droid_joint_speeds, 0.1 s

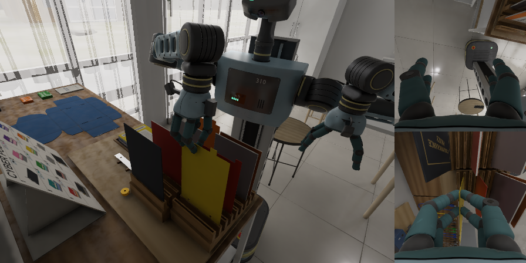R joints 113 5 -89 61 -76 101 67, 525 1 286, 10 -1 -100, -98 17 -10, 0, tips 19 -6 130, 19 5 130, -19 5 130, -19 -6 131. L joints 129 91 -96 141 -63 111 -35, 273 300 233, 0 0 -100, 0 -100 0, 112, tips 19 66 131, 19 -66 131, -19 -66 131, -19 66 131. Torso joints 632. Base. Camera 854 209 576, -72 -42 -55, -53 85 5

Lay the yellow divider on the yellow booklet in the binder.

[0.02, 0.84, 0.18, 0.73, 0.15, 0.00, 0.01, 1.00, 0.000, 0.000, 0.000, 0.000, 0.000, 0.000, 0.000, 0.000, 0.000, 0.000, 0.000, 0.000, 0.00, -0.02, 0.00, 0.00, 0.01, -0.01, 0.02, 0.00, 0.000, 0.000, 0.000, 0.000, 0.000, 0.000, 0.000, 0.000, 0.000, 0.000, 0.000, 0.000, 0.000, 0.000, 0.000, 0.00]
